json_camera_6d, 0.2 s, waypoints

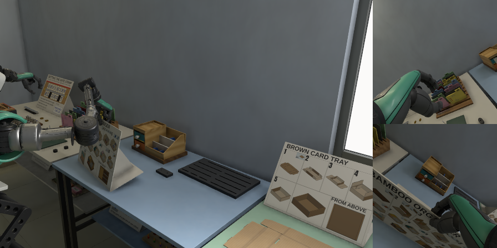R -429 -6 1707, -15 96 22, 76 -3 65, 0, tips 15 41 125, 24 53 125, 6 53 126, -10 43 56, -22 42 51. L -830 -192 1859, 27 69 67, -51 69 -51, 30, tips 15 -24 125, 23 -70 125, 7 -70 126, -10 -41 66, -21 -39 60. Base. Camera 1605, 1 -94 -33
{"right": {"position": [-0.429, -0.006, 1.707], "rotation": [-0.636, -0.266, 0.725, 0.756, -0.028, 0.653], "gripper": 0.000, "thumb": [0.015, 0.041, 0.125], "index": [0.024, 0.053, 0.125], "middle": [0.006, 0.053, 0.126], "ring": [-0.010, 0.043, 0.056], "little": [-0.022, 0.042, 0.051]}, "left": {"position": [-0.830, -0.192, 1.859], "rotation": [0.818, 0.201, -0.538, -0.508, 0.691, -0.513], "gripper": 0.030, "thumb": [0.015, -0.024, 0.125], "index": [0.023, -0.070, 0.125], "middle": [0.007, -0.070, 0.126], "ring": [-0.010, -0.041, 0.066], "little": [-0.021, -0.039, 0.060]}, "base": [0.000, 0.000, 0.000]}

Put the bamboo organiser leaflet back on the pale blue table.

{"right": {"position": [-0.412, -0.004, 1.721], "rotation": [-0.636, -0.267, 0.724, 0.744, 0.040, 0.668], "gripper": 0.000, "thumb": [0.015, 0.062, 0.116], "index": [0.021, 0.042, 0.120], "middle": [0.005, 0.041, 0.120], "ring": [-0.011, 0.042, 0.056], "little": [-0.021, 0.042, 0.051]}, "left": {"position": [-0.830, -0.192, 1.859], "rotation": [0.818, 0.201, -0.539, -0.508, 0.691, -0.514], "gripper": 0.030, "thumb": [0.015, -0.024, 0.125], "index": [0.023, -0.070, 0.125], "middle": [0.007, -0.070, 0.126], "ring": [-0.010, -0.041, 0.065], "little": [-0.021, -0.039, 0.059]}, "base": [0.000, 0.000, 0.000]}
